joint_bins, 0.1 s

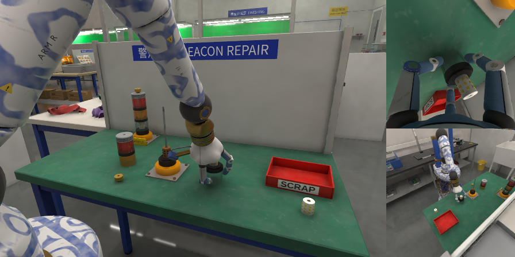R joints 27 31 15 116 9 11 -32, 560 -89 30, 40 5 -91, 90 13 41, 51, tips 0 -25 146, 33 20 146, -33 18 147. Torso joints 478. Base. Camera 18 -374 389, 80 51 -33, 53 -85 -3

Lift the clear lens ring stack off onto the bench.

128 127 128 128 128 128 128 90 128 126 128 130 129 128 125 129 128 128 128 128 128
